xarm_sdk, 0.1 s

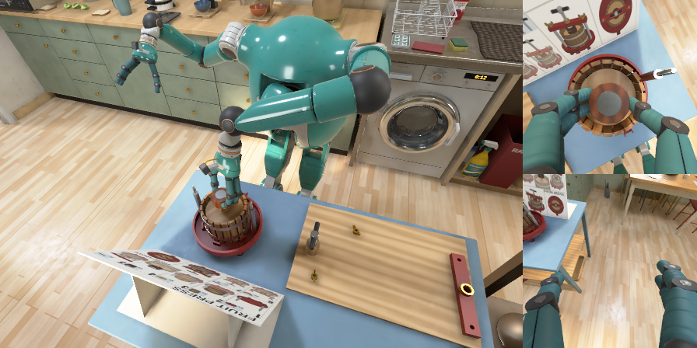R 286 -516 1064, 75 11 -65, 27 -95 16, 126, tips 0 -75 146, 12 74 147, -12 74 147. L 522 -6 956, 30 -12 -94, -38 -93 0, 45, tips 0 31 145, 12 -31 146, -12 -31 146. Base. Camera 893 357 1581, -58 -35 -73, -47 88 -5
right.set_servo_cartesian([286.4, -515.9, 1064.0, 166.1, -48.1, 26.5])
right.set_gripper_position(850)
right.move_thumb(0.0, -74.9, 145.6)
right.move_index(11.5, 73.6, 146.7)
right.move_middle(-11.5, 73.6, 146.7)
left.set_servo_cartesian([521.6, -5.7, 956.2, -179.9, -19.1, -22.2])
left.set_gripper_position(306)
left.move_thumb(0.0, 31.2, 145.0)
left.move_index(11.5, -31.4, 146.5)
left.move_middle(-11.5, -31.2, 146.4)
base.move(0.0, 0.0, 0.0)

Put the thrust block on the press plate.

right.set_servo_cartesian([286.2, -515.7, 1064.0, 166.2, -48.1, 26.5])
left.set_servo_cartesian([522.8, -5.8, 953.7, -180.0, -19.4, -22.2])
left.set_gripper_position(205)
left.move_thumb(0.0, 12.0, 139.9)
left.move_index(11.5, -15.5, 142.5)
left.move_middle(-11.5, -15.2, 142.4)
base.move(0.0, 0.1, 0.0)
